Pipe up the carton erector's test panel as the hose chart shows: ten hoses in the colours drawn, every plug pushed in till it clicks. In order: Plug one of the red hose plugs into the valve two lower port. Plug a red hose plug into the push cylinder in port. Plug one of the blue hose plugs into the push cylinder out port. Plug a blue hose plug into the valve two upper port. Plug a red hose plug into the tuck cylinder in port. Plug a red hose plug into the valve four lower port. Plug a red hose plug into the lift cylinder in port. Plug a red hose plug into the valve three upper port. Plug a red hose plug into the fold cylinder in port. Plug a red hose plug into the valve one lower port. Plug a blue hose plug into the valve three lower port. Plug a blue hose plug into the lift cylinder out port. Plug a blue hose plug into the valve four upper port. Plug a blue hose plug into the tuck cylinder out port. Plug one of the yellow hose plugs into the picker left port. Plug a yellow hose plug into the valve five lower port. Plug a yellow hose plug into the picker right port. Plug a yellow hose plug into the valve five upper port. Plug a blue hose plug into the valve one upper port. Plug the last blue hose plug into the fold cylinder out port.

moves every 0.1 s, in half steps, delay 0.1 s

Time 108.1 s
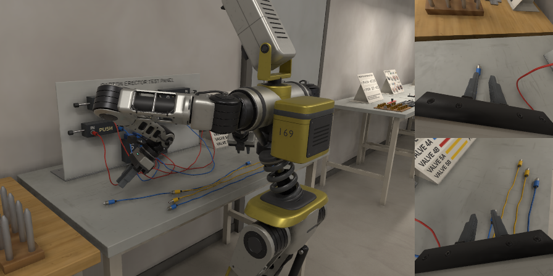C516 R544621613519571567597498475032e580555625 L428621512436570468455500589024e438545473

R520514500502508502500e510508501 L478514478500492500500
hold
hold
hold
R498522502500498500497 L502522500
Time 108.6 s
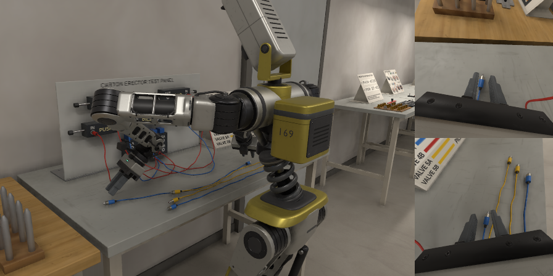C516 R549625614523570567594500467032e581556625 L422625507440571463448500585024e438546469

R497540506500496500500 L502540500500502500500
R500542504498496500500 L500542502
R500534500e500510500 L500534500500502500500e500530502
R500518500e494508497 L500520500e501524494
L500506500
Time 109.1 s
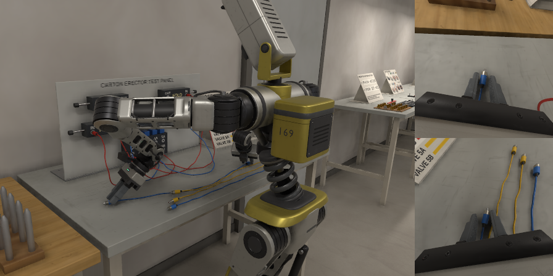C516 R548633614522571567595500469029e580560624 L423634507439571464449500586024e438552472

R500504500
hold
R500504500500500502471 L500500500500500500477
hold
hold
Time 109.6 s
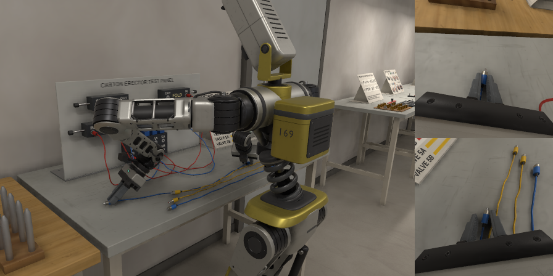C516 R549633614522570568595500469014e580561624 L423634507439570464449500586013e438553471

hold
hold
hold
R490480495498498500500 L505476509500508500500
R483452486498496500500 L509452515500516500500
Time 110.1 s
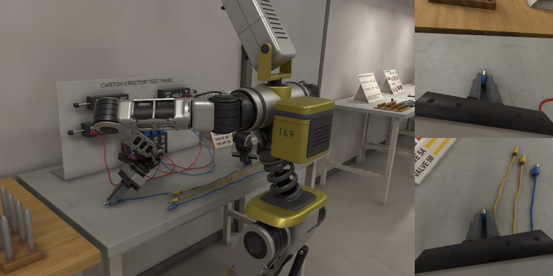C516 R548633614522570568595500470013e580561624 L423633507439570464450500586012e438553471

R472430479496494500500 L510444521500524500500
R460424474490492499500e482458502 L512446525500532500500
R448428471486488501500e474450500 L509450529500536500500
R441434467484486501500 L507454533500536500500
R437438464480484498500e457420488 L507456537500534500500
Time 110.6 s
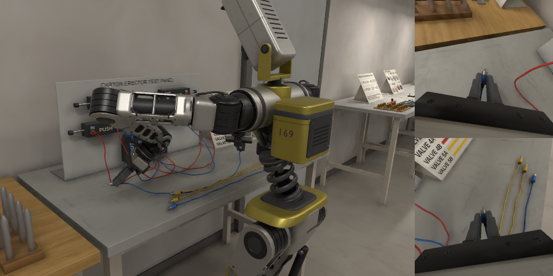C516 R538614607516576563598498478013e576552624 L426618514431570483476500597012e438545466

R433442466478482496500e455402482 L509458539500534500500
R429444467480482496500e462422478 L508458541500534500500
R426450469482480496500e464452479 L506460543500536500500
R420462477488478495500 L506460545500536500500
R411476482493476493500 L506460543500534500500
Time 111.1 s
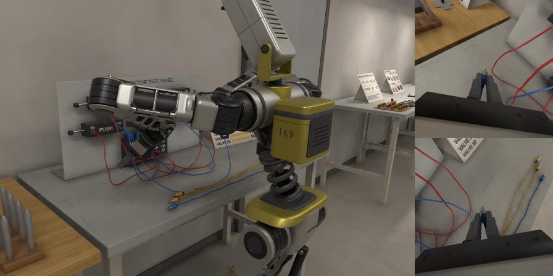C516 R518599598509586550600491497013e565532619 L428607525429570506510500600012e439538463

R406492492499474492500 L508460543500534500500
R408506500505472492500 L508460545502536500500
R413514504511470495500 L506460545502536500500
R419518507514470495500 L506462543500534500500
R425518507516470497500 L508460543500534500500
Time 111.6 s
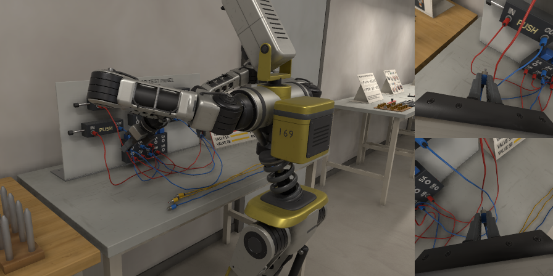C516 R493599597502584554596483522013e548533611 L430595537435570530542500591012e441533458

R429518508516470497500e459504468 L508460543500534500500e507480487
R435518508518472500500 L510456547500534500500e508476497
R437516508518472500500e472516477 L511450555500532500500
R439516511516470499500e476524482 L510440563500520500500
R439518513514470499500e481518484 L510432571
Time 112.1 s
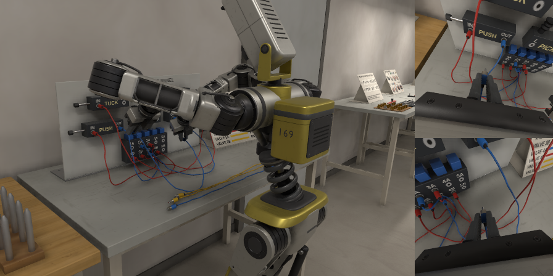C516 R474603598488575565586475544013e537536602 L432583551447570548567501574012e442527457

R440520515514470499500e483514484 L509432575
R442520521512468499500 L503434577
R443522527510468499500 L485446579
R445524533508470497500 L469460580
R451524536506478499500 L460478567502502500500
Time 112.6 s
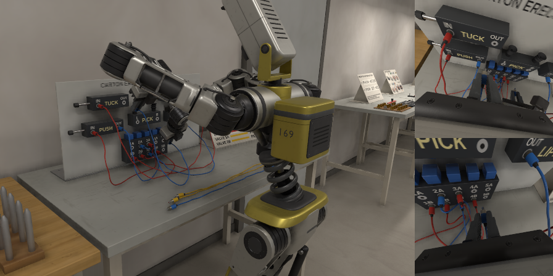C516 R458609604470568567570468564013e532541599 L431566572448571548568501573012e445517474

R463520533504488500500 L460492547
R480512520502496500500 L474498522
L491500505
hold
hold
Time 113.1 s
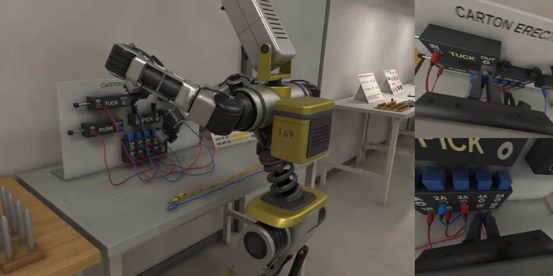C516 R451612609465566566565466568013e531545598 L425563581448570549569500572012e446518483

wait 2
L500500500
hold
R498500504 L498500504
R487500511498498500500e496498496 L489500511
R480500516498496498500 L482498518
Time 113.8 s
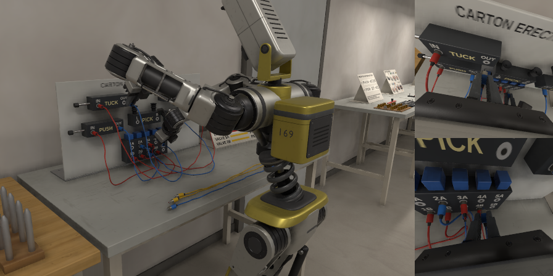C516 R451612610465566566565466568013e531546598 L424564581448570549569500573012e446518483

R478500520 L480498520
R480502518 L480500518
R480500520 L478500520
R478500522 L476500522
R480500520 L478502520
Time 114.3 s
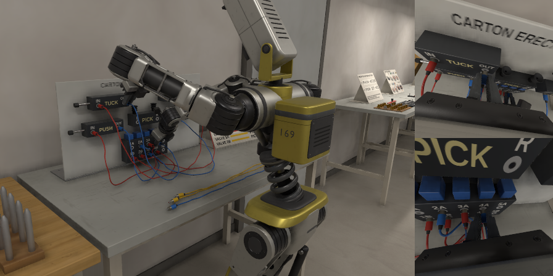C516 R447612613466568565563466569013e529547596 L421563584449571548569500573012e446519487

hold
hold
hold
hold
hold
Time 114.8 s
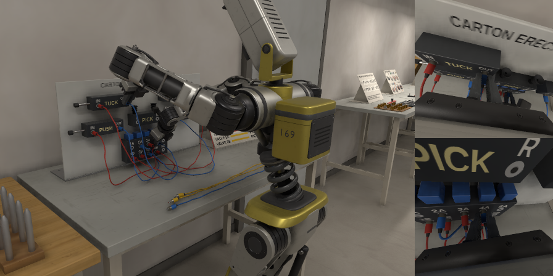C516 R446612614466568565563466569013e529548595 L420563585449571548569501573012e446520488

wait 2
R495500506 L493502505
R502500498 L502502498
R504500498 L504500496
L504500496500500500500
hold
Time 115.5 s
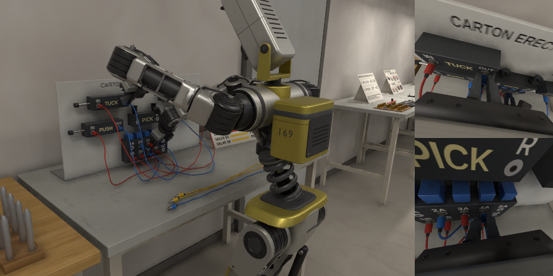C516 R446612614465567565563466570013e530547596 L420563585448570549569500573012e446519486

hold
R502500498500500500511 L504500496500500500511
hold
hold
hold
hold
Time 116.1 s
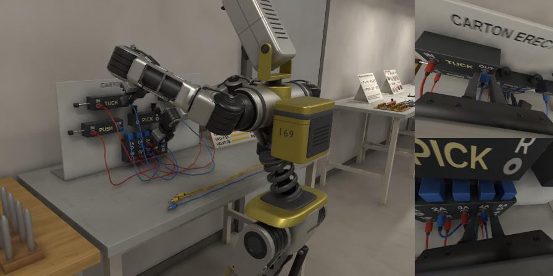C516 R447612614464567565563466570024e530547596 L420563585448570549569500573023e446519486

hold
R522494476e506482505 L518492484e503486486
R545488452e511468511 L535482467e505476470
R560482435e515464513 L549472452
R567482428 L557470445
R569482424 L559470443
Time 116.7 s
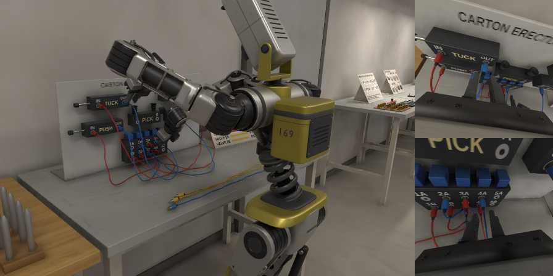C516 R455610605464567565563466570024e532541599 L427560578448570549569500573023e447515480

R571482424500502500500e504474498 L561470443
R571482424500506500500e497480492 L561470443
R573482424498512500500e491484485 L560468441498498498500
R579486431494524499500 L557470443498490498500
R586492441492532499500e487500485 L557476445496480498500
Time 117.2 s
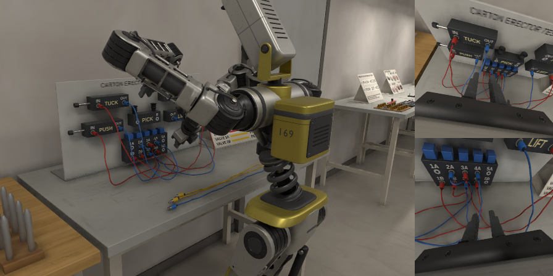C516 R475605584466567566566467567024e533535598 L444551562448570549568500573023e449510467

R591498454490534499500e491484485 L553486451494474495500
R593504466488536499500e497464486 L548498454495472491500
R595510476486536499500e505472494 L542516456493472489500
R594512484484534499500e514472505 L536530459491472487500
R593514494484534499500e520484518 L531542469491472485500
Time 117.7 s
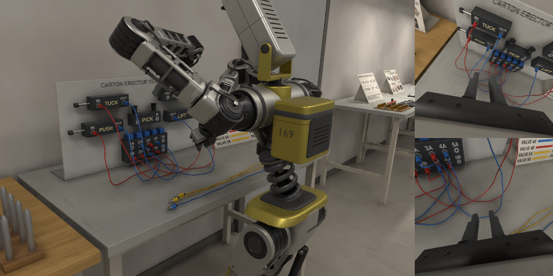C516 R500605573487574566584473547024e532530595 L458549548442575533550500587023e455502467

R592514500484536499500e527504533 L524550474493472485500
R589516512484536501500e540510546 L518558480493474485500
R586514526486534501500 L514560481495474486500
R582514546488534503500 L514560483497472488500e495506528
R577514561489534505500 L514562481497472488500e497506530
